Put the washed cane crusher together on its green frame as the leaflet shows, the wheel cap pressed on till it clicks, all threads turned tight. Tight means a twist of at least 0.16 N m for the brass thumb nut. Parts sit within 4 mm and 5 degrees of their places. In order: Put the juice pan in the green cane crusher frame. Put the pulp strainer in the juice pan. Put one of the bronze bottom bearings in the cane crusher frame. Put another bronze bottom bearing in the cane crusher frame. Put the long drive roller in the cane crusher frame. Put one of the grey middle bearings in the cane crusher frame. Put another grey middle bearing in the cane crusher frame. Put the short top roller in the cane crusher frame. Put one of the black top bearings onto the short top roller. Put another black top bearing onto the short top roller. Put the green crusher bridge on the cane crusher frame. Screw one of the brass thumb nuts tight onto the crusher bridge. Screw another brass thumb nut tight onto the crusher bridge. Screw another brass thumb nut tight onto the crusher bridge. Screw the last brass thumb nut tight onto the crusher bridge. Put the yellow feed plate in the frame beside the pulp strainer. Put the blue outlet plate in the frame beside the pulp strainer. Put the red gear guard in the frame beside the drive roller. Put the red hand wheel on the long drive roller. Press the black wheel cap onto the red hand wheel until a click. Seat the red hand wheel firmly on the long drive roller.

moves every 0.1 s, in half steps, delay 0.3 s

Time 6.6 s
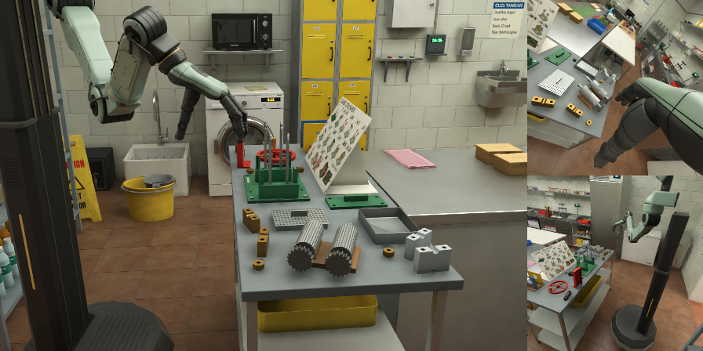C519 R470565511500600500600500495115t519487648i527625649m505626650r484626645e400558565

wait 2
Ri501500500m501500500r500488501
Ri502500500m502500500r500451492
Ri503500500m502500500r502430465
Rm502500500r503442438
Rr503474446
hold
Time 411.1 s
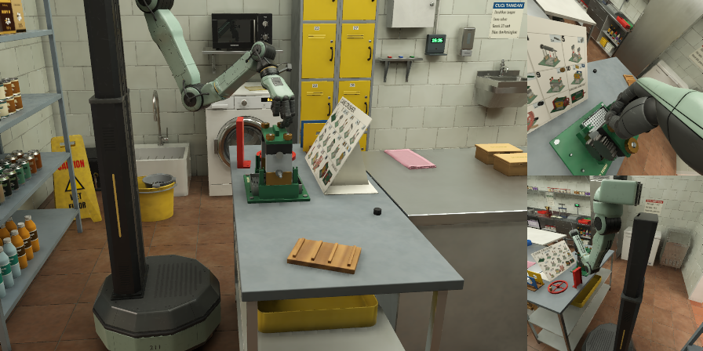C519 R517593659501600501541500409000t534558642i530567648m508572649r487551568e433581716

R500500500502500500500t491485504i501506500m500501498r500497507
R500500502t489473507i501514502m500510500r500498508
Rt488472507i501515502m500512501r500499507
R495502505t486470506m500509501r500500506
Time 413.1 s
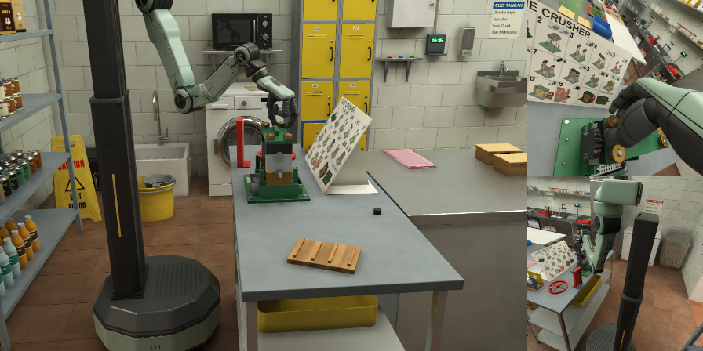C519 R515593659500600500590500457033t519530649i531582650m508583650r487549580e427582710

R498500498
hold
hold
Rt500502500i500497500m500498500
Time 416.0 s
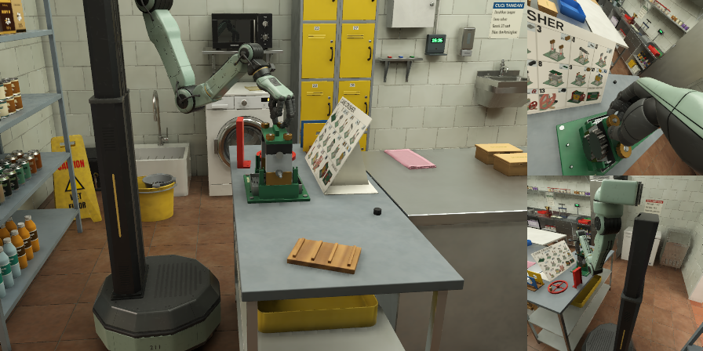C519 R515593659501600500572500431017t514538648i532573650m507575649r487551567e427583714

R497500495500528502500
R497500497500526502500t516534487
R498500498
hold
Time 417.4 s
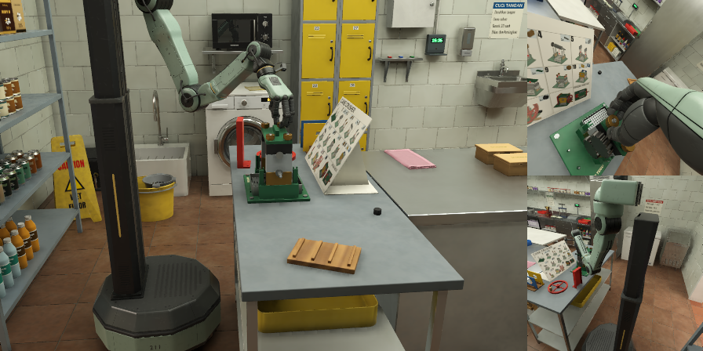C519 R515593659500600500550500413021t515535648i533574650m508577650r487551567e431582716

R502466500t503492501i498511500m500508500r500497507
R502476500t504496500i498507500m500505500r500498509
R500490500m500501500r500499507
Ri500499500r500500505
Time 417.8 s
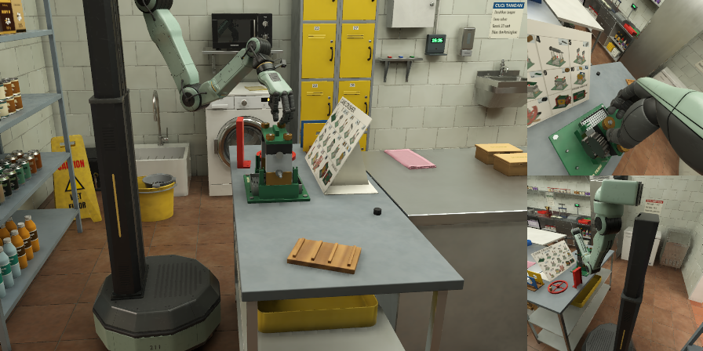C519 R514588659500600500549500413032t516530648i532580649m508582650r487550570e432581715

hold
hold
hold
hold
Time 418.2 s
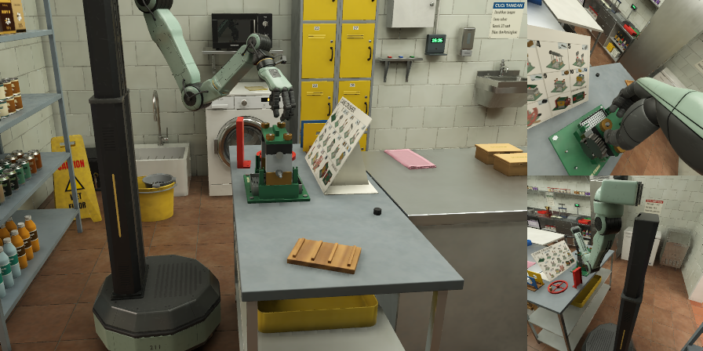C519 R514586659500600500549500413038t519528648i531585649m508585650r487548579e434580714

R502500502
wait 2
R503486505i499501500
R505474515498502498500t500503500i499497500m500496500
R514478538497504495500
R526494563495506493500t500503500
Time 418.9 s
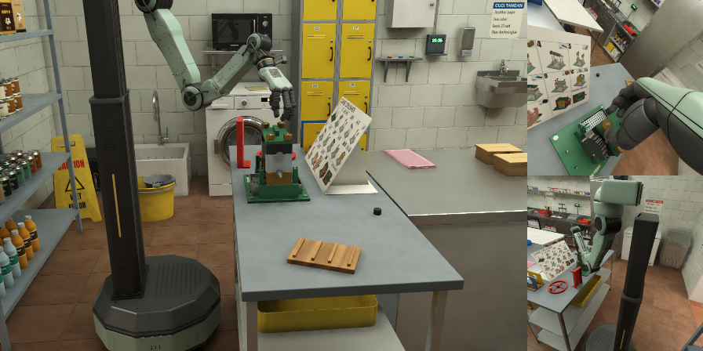C519 R515586659500600500549500413038t519528648i531584649m508585650r487548579e434580714

R535508585492508488500t501502500i501500500
R540514599491510484500t501511498i500496499m500495498r500500498
R542516601494512482500t500500501i500499500m501500500r500500501
R542518599496512481500t500503500i499498500m500498500r500500499
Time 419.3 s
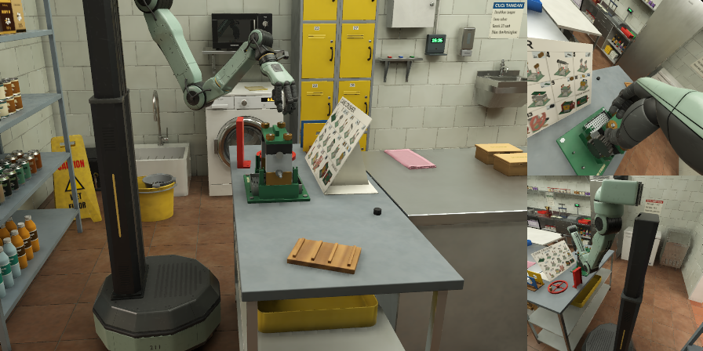C519 R518582667504600498547496412032t519531648i530582649m508581650r487548579e436580718

R544520599499512484500t500495501i500501501m500503501r500500501
R547520598503512486500r500500501
R549518596504512491500
R547518598507512495500
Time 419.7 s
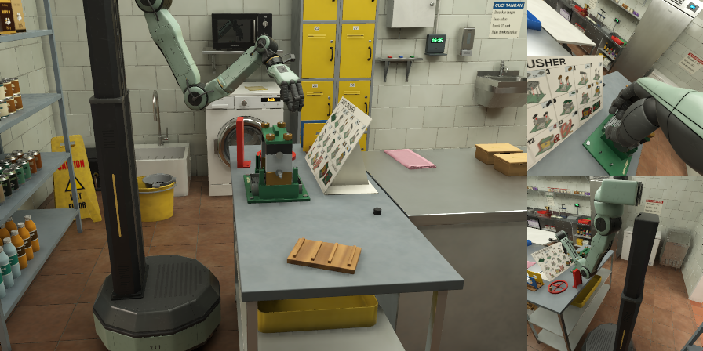C519 R529586691518598491536485408025t520535648i530580649m508579649r487548579e433583731

R547520598508512502500
R547520596507512508500
R547520598508512512500
R547520598507510516500
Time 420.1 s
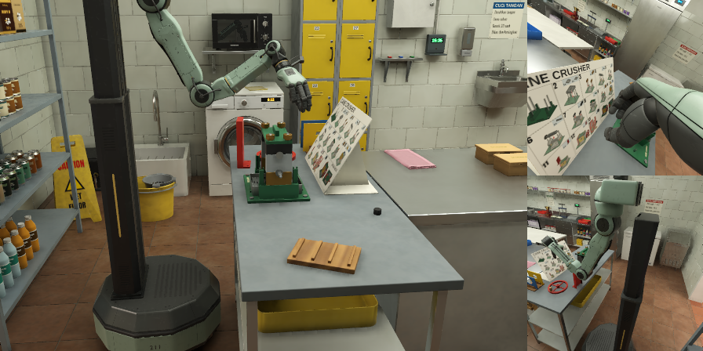C519 R539590710523597492527486405030t520532648i531581650m508581650r487548580e438581737

R542522591505508515500
R538522582503508515500
R534524573501506513500
R531528566502504511500
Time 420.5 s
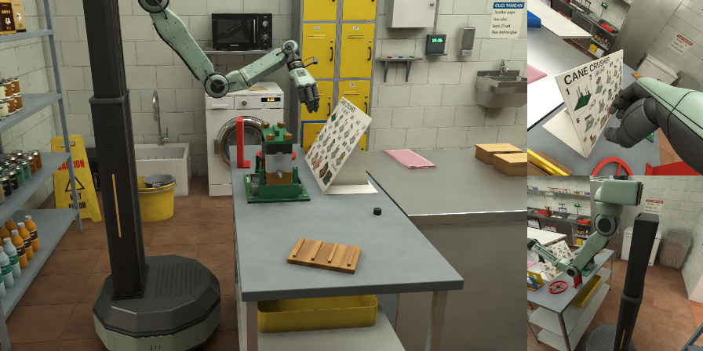C519 R550595734513599494518492402030t520532648i531581650m508581650r487548580e455569749

R525532554500504508500
R516532540501502506500
R509530524
R504522511
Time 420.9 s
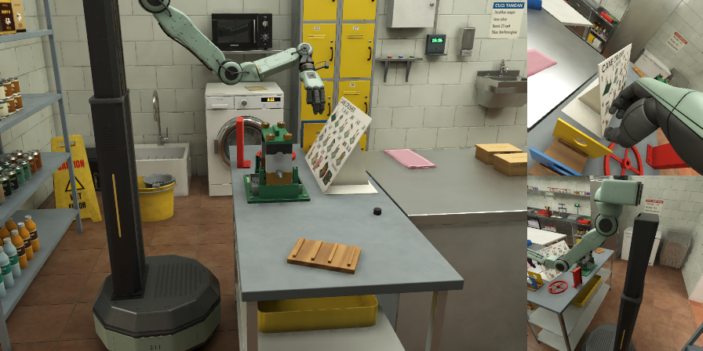C519 R556601750503600494514494401030t520532648i531581650m508581650r487548580e466557758

R502512502500500498500
hold
hold
hold
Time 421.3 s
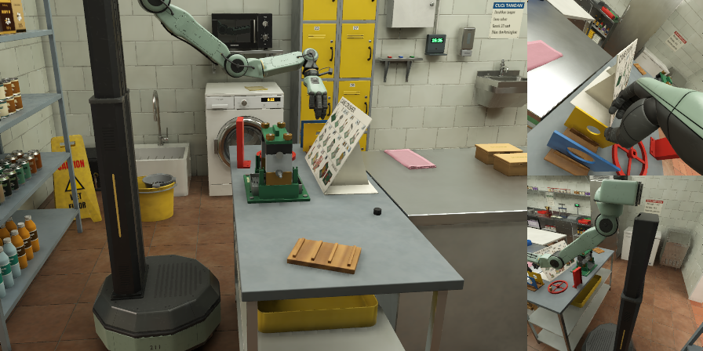C519 R558607754501600494514494401030t520532648i531581650m508581650r487548580e468554760

R510514502t500503500i500497500m500497500
R516530503498502500500t500504500i500495500m500496500
R514536501t500504500i500495500m500496500
R508536502t500504500i500495500m500496500
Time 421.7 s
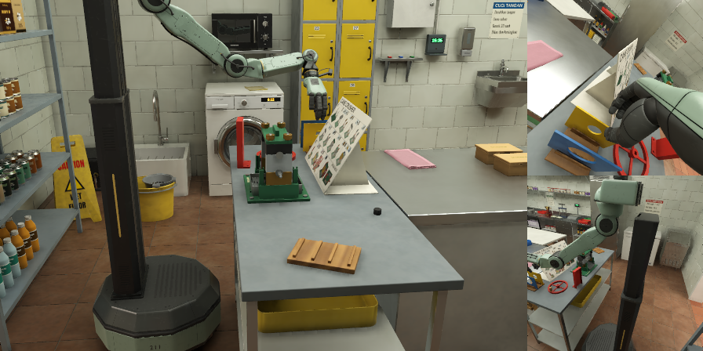C519 R559609754501600494513494401029t520532648i531580650m508580650r487548580e469554760

R502528500i500495500m500496500
R500516500t499503500i500495500m500496500
Rt499503500i500495500m500495500
Rt500504500i500495500m500495500
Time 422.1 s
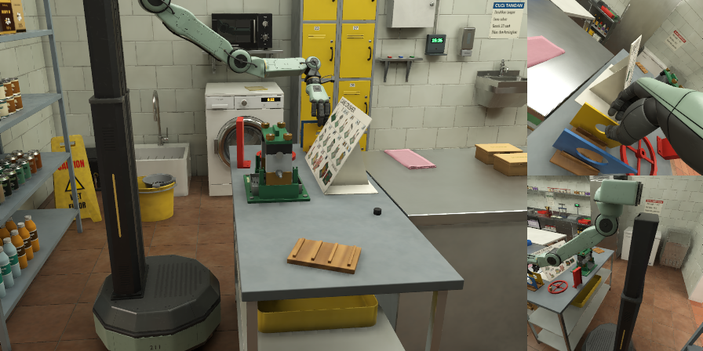C519 R561616755501600493512493401018t520537648i531573650m508575650r487548580e472550761

R500500500t500504500i500495500m500495500
Rt500504500i500494500m500495500
Rt500504500i500495500m500495500
Rt500504500m500495500
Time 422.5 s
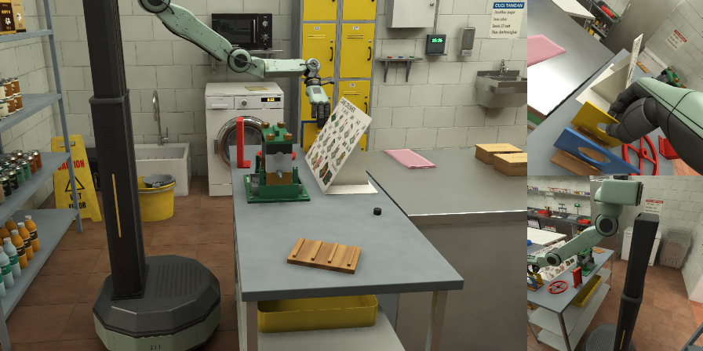C519 R561617755501600493513493401007t520541648i531567650m508569650r487548580e472550761

Rt500503499i499497499m500499499
Rt501510497i498494498m500497498r500500497
Rt502517494i498491496m499494496r500500496
Rt502518494i498490496
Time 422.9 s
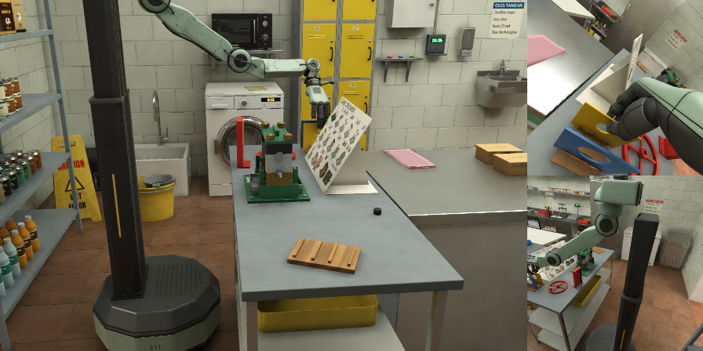C519 R561617755501600493512493401001t520544649i531564651m508564650r487548580e472550761

Rt502518494i498489496m499492497r500500496
hold
Rr500500497
R500494500r500501497
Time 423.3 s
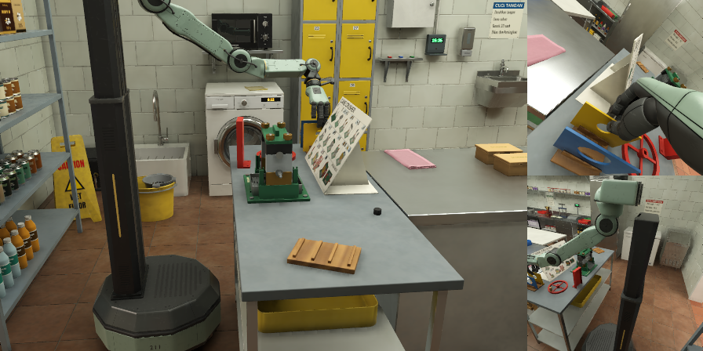C519 R561617755501600493512493401000t520545648i531563650m508564649r487548576e472550761

R500486500
R500478500r500501497
R500472500
R498464500t502519493m500493496r500501497
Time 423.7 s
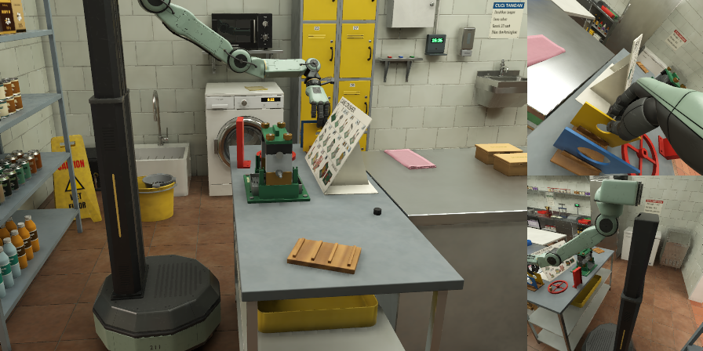C519 R561616755501600493512493401000t520545648i531562650m508563649r487549571e471550761

R498460500
R500458500
R500458500r500501499
R500472500
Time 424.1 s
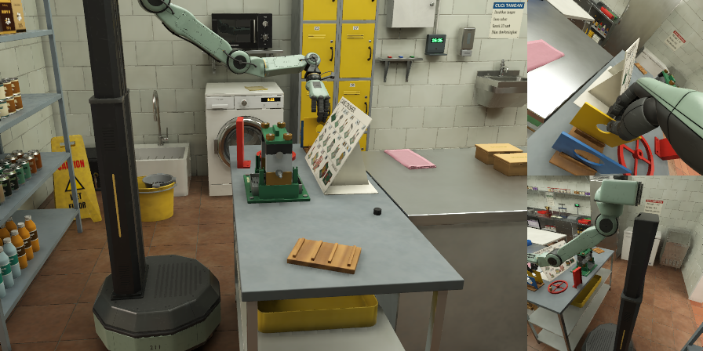C519 R561610755501600493513493401000t519545648i531562650m508563649r487550568e471551761

hold
hold
hold
Rr500498501
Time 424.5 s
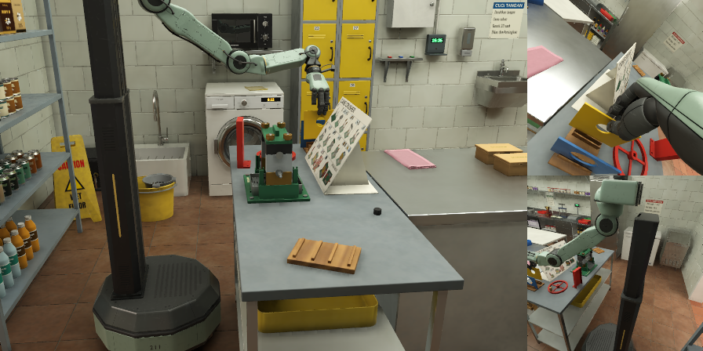C519 R561603755501600493513493401000t519545648i531562650m509564649r487551567e471551761

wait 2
Rr500498501
hold
Rr500498501
hold
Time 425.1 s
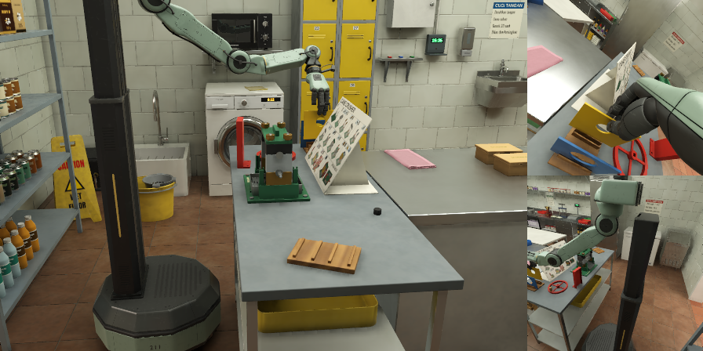C519 R561603755501600493512493401000t519545648i531562650m509564649r487548569e471551761

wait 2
R497482497
R493466494500498500500
R484458486500492500500
R472456478500488502500
R461456471500484502500
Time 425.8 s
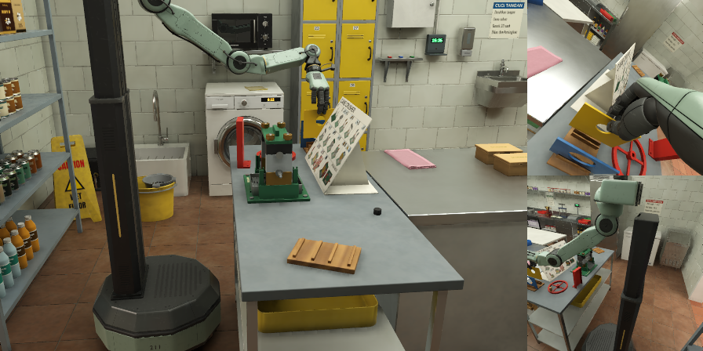C519 R561601754501600493513493401000t519545648i531562650m509564649r487547569e470551761

R456460466500482500500
R453462463498482500500
R449462459498480502500
R444462455497476503500
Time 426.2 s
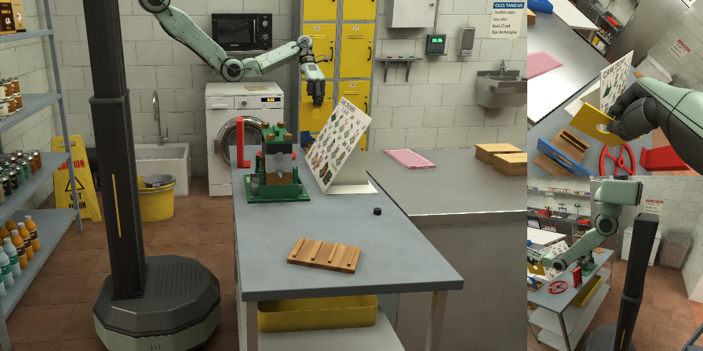C519 R553590748502600494525494403000t519545648i531562650m509564649r487547569e462562756

R442462453498474502500
R438462446500470502500
R433464441499468504500
R428466434499466504500
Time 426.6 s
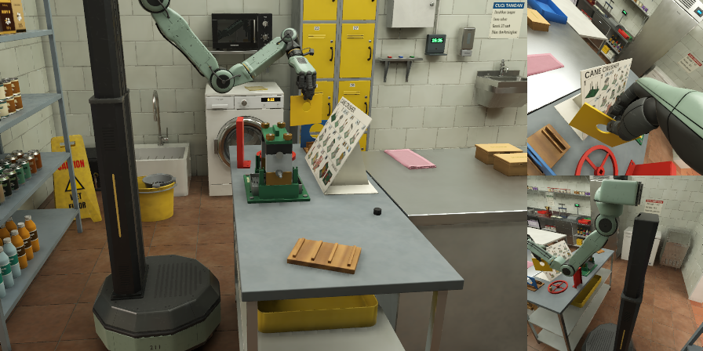C519 R541582739503600493541492409000t519545648i531562650m509564649r487547569e451572750

R427468429500464502500
R426472425500464502500
R424478423499464504500
R427484421499464504500
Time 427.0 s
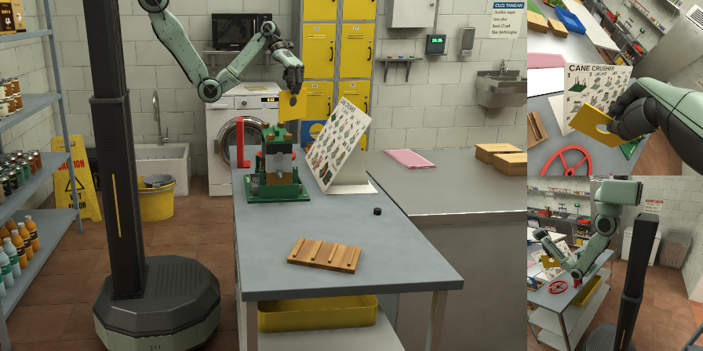C519 R527575727503600493561493421000t519545648i531562650m509564649r487547569e443578743

R431490422500466502500
R439496424500470502500
R444500425502474502500
R448502426502476500500
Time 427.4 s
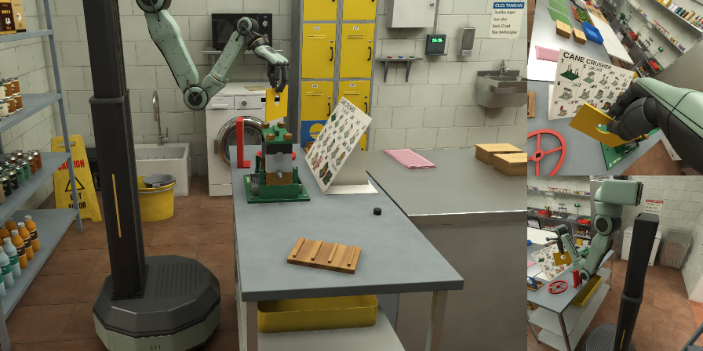C519 R511571710503600494581494441000t519545648i531562650m509564649r487547569e432583733

R453504425500478500500
R457506423500480502500
R464508419502480502500
R469512414502480500500
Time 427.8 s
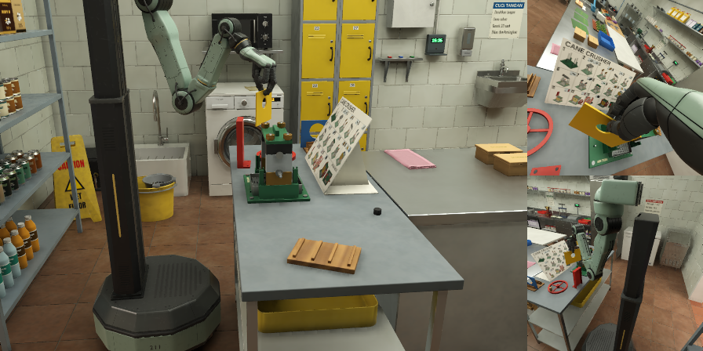C519 R498572691504600496592494461000t519545648i531562650m509564649r487547569e421586722

R477514407500480498500
R487516399500480500500
R496518395500482500500
R508522393500484498500
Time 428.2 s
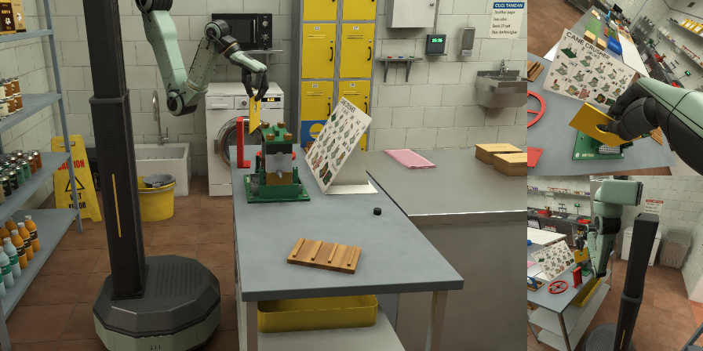C519 R491574672505600497597495476000t519545648i531562650m509564649r487547569e418585713

R517528399500484498500
R522530415498488500500
R522532433498492500500
R517532457498494498500
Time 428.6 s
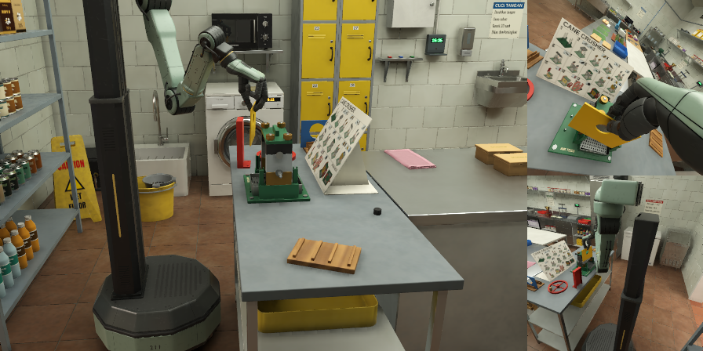C519 R492580649506600500599494490000t519545648i531562650m509564649r487547569e420581699

R512530474
R507524487498500500500
R505516495
R502508500
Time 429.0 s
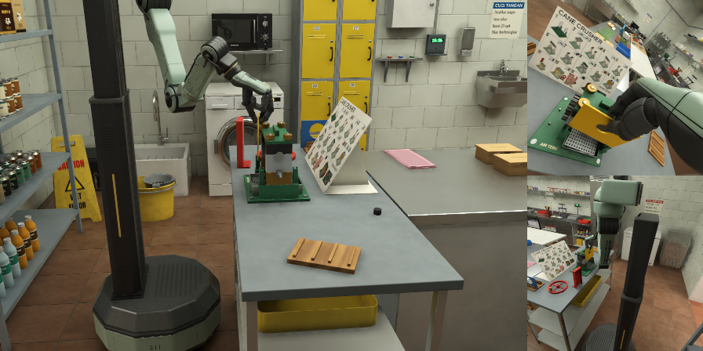C519 R496587638506600500600494495000t519545648i531562650m509564649r487547569e421578694

hold
hold
R500498502498498498500
R495502503495492493500
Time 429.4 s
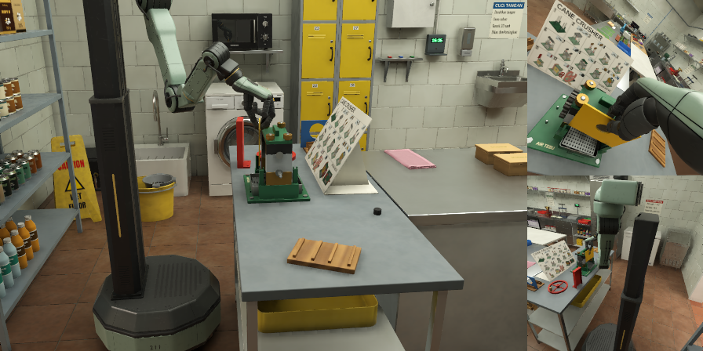C519 R496589637506600499600494495000t519545648i531562650m509564649r487547569e421579695

R489504506494488489500
R487504505494488489500
R491504504496490491500
R493510503497496493500
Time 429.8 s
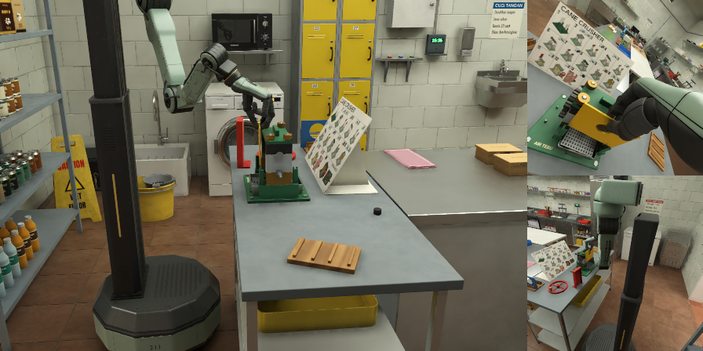C519 R495590638511599497599489500000t519545648i531562650m509564649r487547569e419580696

R494516501
R495512505501500496500
R494504507
R495504503503498495500
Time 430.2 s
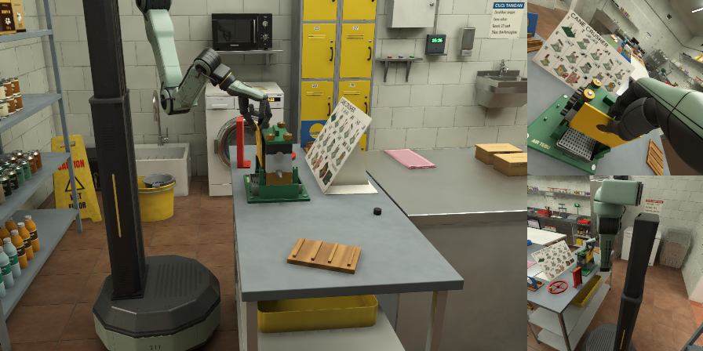C519 R494592638516599495599484504000t519545648i531562650m509564649r487547569e416581698

R497506495508498493500
R498506491509500494500
R498504489508500493500
hold
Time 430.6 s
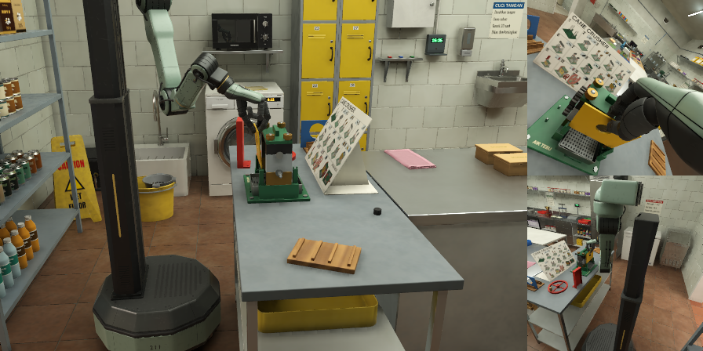C519 R493594639520598498598480505000t519545648i531562650m509564649r487547569e414582699

R498498500500500498500
hold
hold
R498508500501500486500
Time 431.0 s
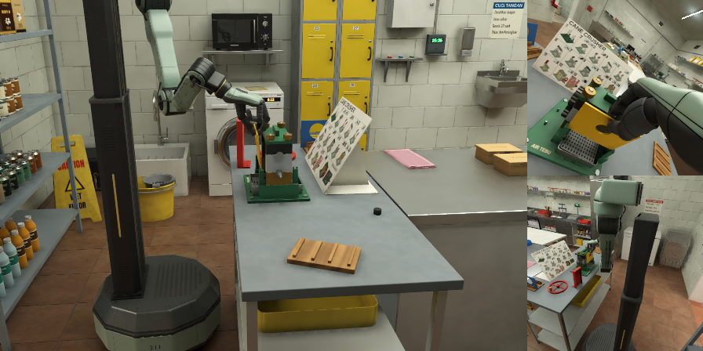C519 R493594637523597501597477504000t519545648i531562650m509564649r487547569e414582698

R497514497501498474500
R494512499501498474500
R496508499502500480500
hold
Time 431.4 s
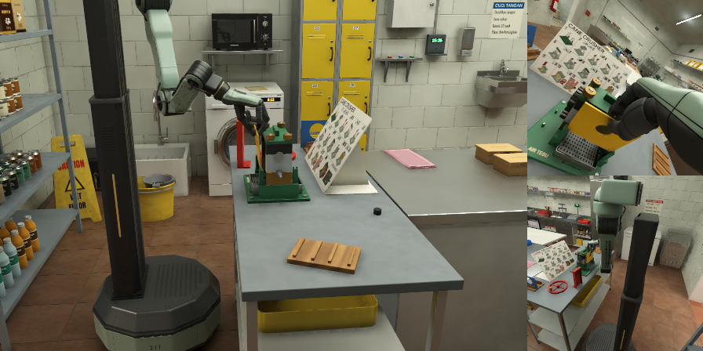C519 R493596637529596502595470504000t519545648i531562650m509564649r487547569e412583700

hold
hold
hold
Rt501514495i498492497m499494497r500499501
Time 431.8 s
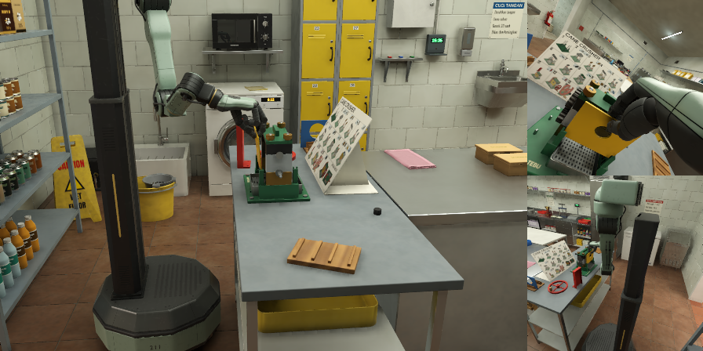C519 R493597637540591503591460504000t520546648i531563651m509564650r487547569e409584703

R500498502t500505499i499497499m500498499
R498496502t500499500i500501500m500500499r500501500
R498494502m500501500r500501499
R494484501t500499500
R488472499i500501500m500501500
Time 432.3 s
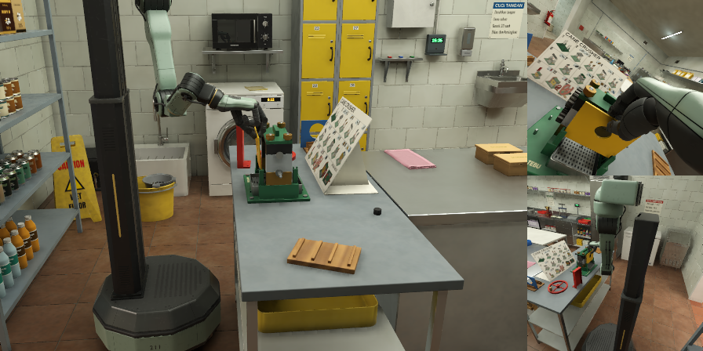C519 R493597637540592503591460504001t519545649i532564651m509566650r487546570e409584703

R482454500t500497499i499502499m500502499
R482440508500502500500t500494500i500508499m500507499r500500503
R504444538504510501500t500490500i499512499m500510500r500500506
R526458571505516503500t500489501i500513500m500511501r500500506
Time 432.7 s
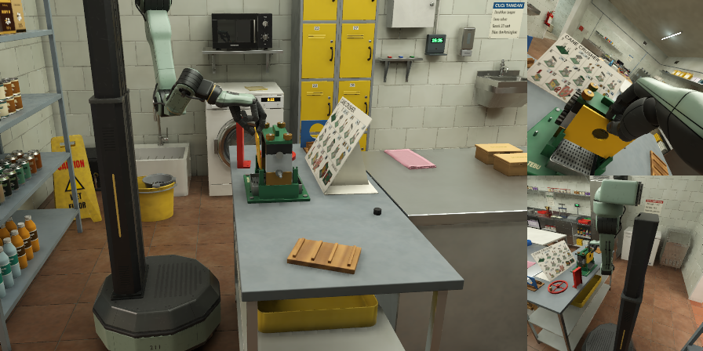C519 R491592637540591503591460504003t519544648i532565651m509567650r487547569e409584702

R542476593505522503500r500501506
R549488598507524504500t500497500r500501505
R548496594507526504500
R546498590507526504500
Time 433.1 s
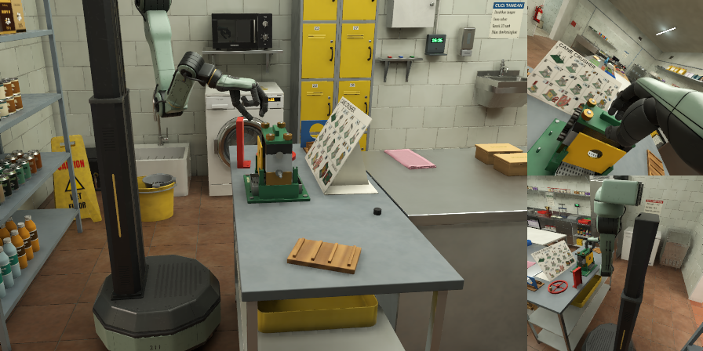C519 R493581647539592501592461495027t519532649i531578650m509578650r487547575e409585706

R543500585507526504500
R542500581505526503500
R539500576505526503500
R538502573505524503500
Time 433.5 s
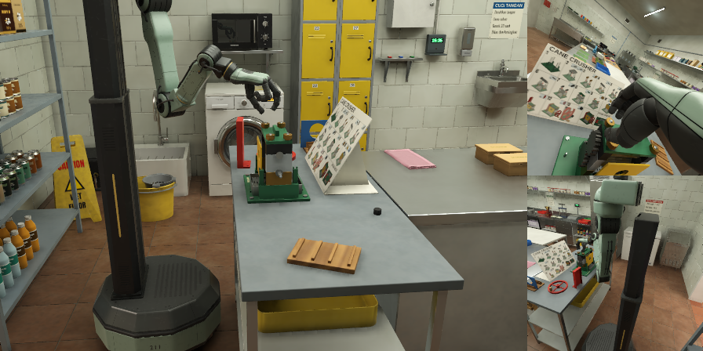C519 R505581670535594499590466472030t519531648i531580650m509580650r487548579e407589722

R538504571505524503500
R538504569505526505500
R538506569507526506500
R538508573507526506500
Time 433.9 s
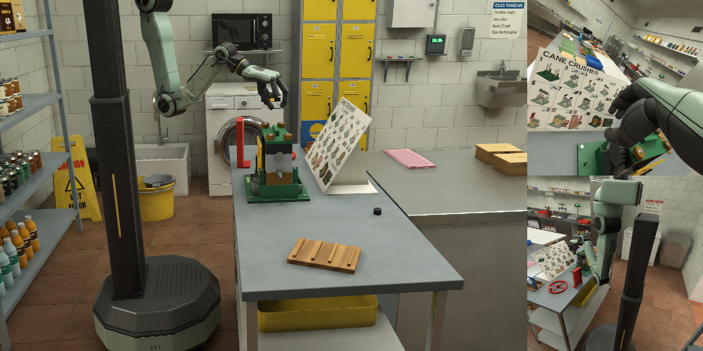C519 R512581684532595496584469456030t519531648i531580650m509580650r487548579e406590727

R539510576507528508500
R543510579505530507500
R545514585506532509500
R548516590506532509500
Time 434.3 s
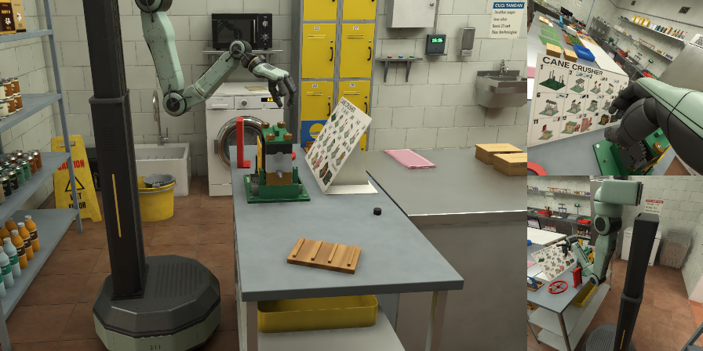C519 R522583702526596494572476435030t519531648i531580650m509580650r487548579e415588731

R550518592506532509500
R550520594506532509500
R550522594504532509500
R548522592504532509500
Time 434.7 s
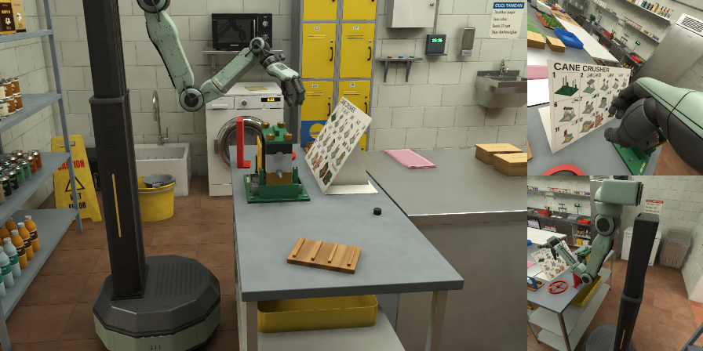C519 R532587722519598492555483418030t519531648i531580650m509580650r487548579e430584739

R545522587504528509500
R542524582504524509500
R539526576505522507500
R536524569503520505500
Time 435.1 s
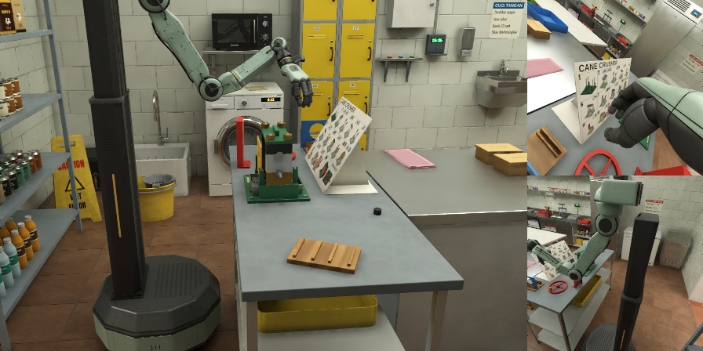C519 R542592742510599492535489407030t519531648i531580650m509580650r487548579e447575751

R533526564503516505500
R530528560503514505500
R528530553503512505500
R521530545502510502500
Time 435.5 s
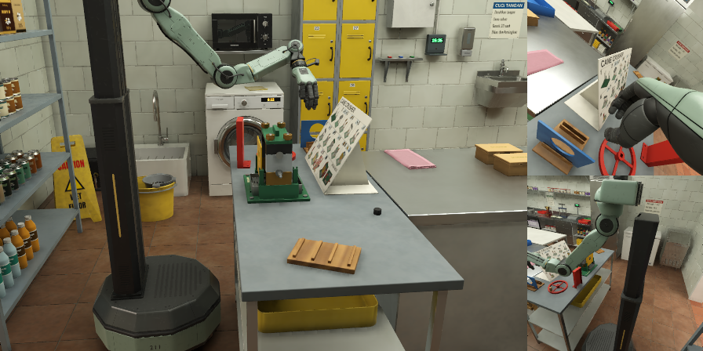C519 R550598758504600492520491402030t519531648i531580650m509580650r487548579e459563760

R516532532502506500500
R510528521502504500500
R504520511
R503512507
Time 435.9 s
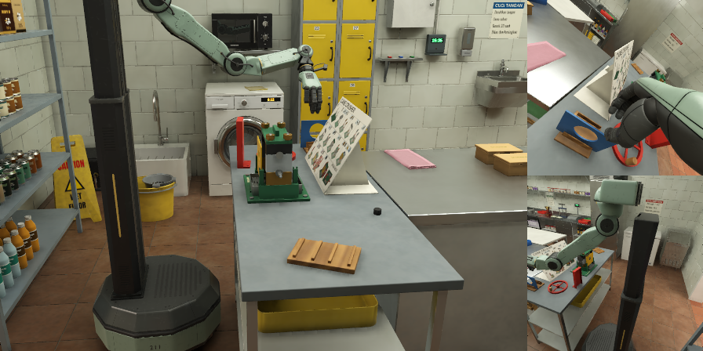C519 R555605767501600492512492401030t519531648i531580650m509580650r487548579e467552767

R502506502
hold
hold
R512510501t500503500i500496500m499496499
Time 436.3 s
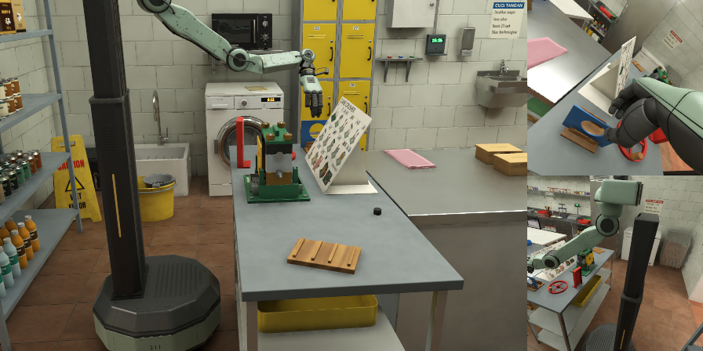C519 R555608769500600493511493401030t519531648i531580650m509580650r487548579e469550768

R522522501500498500500t500505500i500495500m499494499
R518532500i500494500
R510534500t500504500i500494500m500496500
R504526501500500498500t500503500i500494500m500496500
R500514500t500504500i500494499m500496500
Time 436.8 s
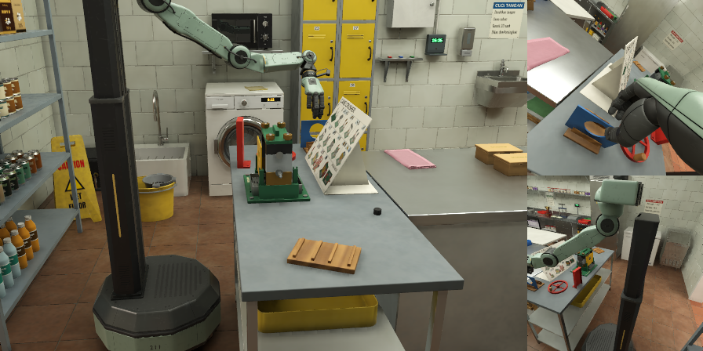C519 R558610769500600493512493401024t519534648i531577650m508577650r487548579e471546769

Rt500504500i499494500m500496500
Rt500504500i499495500m500496500
Rt500504500i500495500m500496500
R500502500t500504500i500495500m500496500
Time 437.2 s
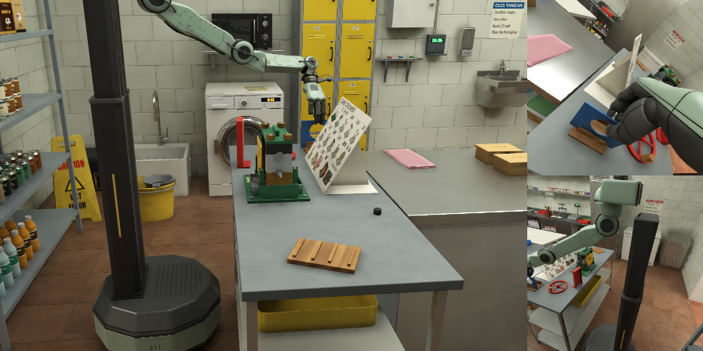C519 R559616769501600493512493401012t519539648i531569650m508571649r487548579e474542770

Rt500504500m500496500
Rt500499500i500499499m500496500
Rt500504498i499496498m500499499
R500500500t501512496i498493497m500497498r500501497
